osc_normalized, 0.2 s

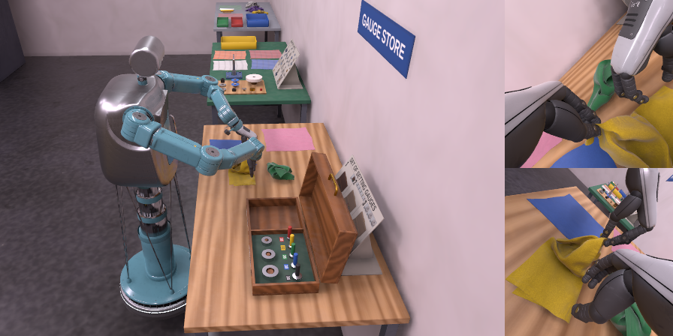R 504 -4 60, 0 0 -100, 11 99 0, 39, tips 15 20 124, 23 73 126, 7 74 126. L 496 117 102, 0 0 -100, -100 1 0, 0, tips 14 -38 126, 23 -50 126, 8 -50 126. Base. Camera 401 -1681 1143, 5 84 -53, 100 -6 0

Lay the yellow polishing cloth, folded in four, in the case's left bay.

[0.008, 0.019, -0.119, 0.000, -0.011, 0.006, 0.20, 0.000, 0.000, 0.000, 0.000, 0.000, 0.000, 0.000, 0.000, 0.000, 0.000, 0.000, 0.000, 0.000, 0.000, 0.000, 1.00, 0.000, 0.000, 0.000, 0.000, 0.000, 0.000, 0.000, 0.000, 0.000, 0.000, 0.000, 0.000]
